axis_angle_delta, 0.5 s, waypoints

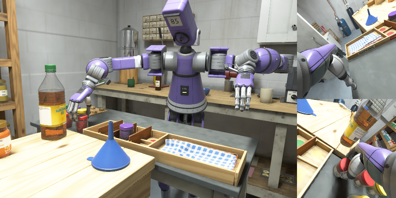R 584 -393 70, 0 0 -100, 96 -29 0, 48, tips 16 14 124, 21 77 125, 4 77 125, -12 70 122. L 492 268 162, 9 -1 -100, -99 11 -9, 96, tips 15 12 123, 21 -106 124, 4 -106 125, -12 -107 121. Base. Camera 1385 151 333, -94 -27 -18, -28 96 3

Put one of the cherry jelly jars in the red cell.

right position: 0.4 1.6 7.7; rotation: 0.04 -0.99 0.12 0.1; gripper: 3.3; thumb: 0.2 3.2 -0.8; index: -0.1 -2.0 -0.5; middle: 0.1 -1.3 -0.3; ring: 0.0 0.0 0.0
left position: 0.0 0.0 0.0; thumb: 0.0 0.0 0.0; index: 0.0 0.0 0.0; middle: 0.0 0.0 0.0; ring: 0.0 0.0 0.0
